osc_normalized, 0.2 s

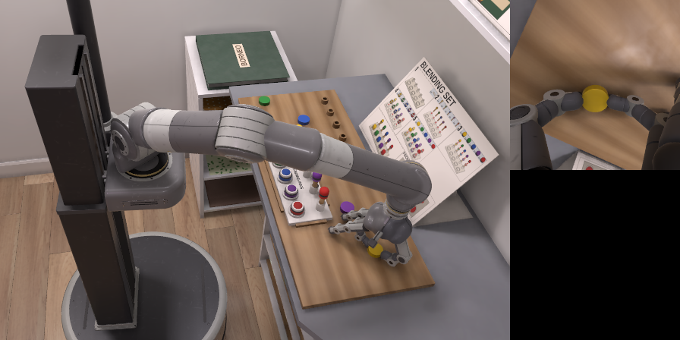R 651 -256 20, -2 2 -100, -67 74 3, 32, tips 0 -28 157, 30 118 163, 0 27 158, -30 118 163. Base. Camera 179 -943 1098, 13 67 -73, 99 -12 7

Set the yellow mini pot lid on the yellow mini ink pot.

[-0.001, 0.000, 0.069, 0.000, 0.000, 0.000, 0.78, 0.000, -0.005, 0.013, 0.000, -0.030, 0.024, 0.000, 0.010, 0.020, 0.000, -0.025, 0.022, 0.000, 0.000, 0.000]
